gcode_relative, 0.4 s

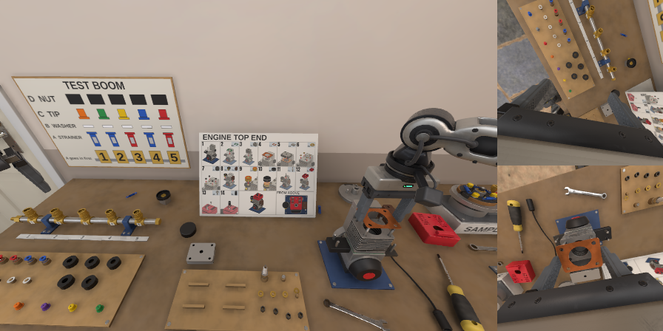R 374 -354 206, 0 0 -100, 18 98 0, 75. L 410 361 312, 27 11 -96, 66 -75 10, 110. Base. Camera 128 -14 538, 82 -13 -55, -16 -99 0

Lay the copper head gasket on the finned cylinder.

T1 G91 G1 X0.6 Y-0.1 Z-25.0 A0.0 B0.5 C0.5 S64.8
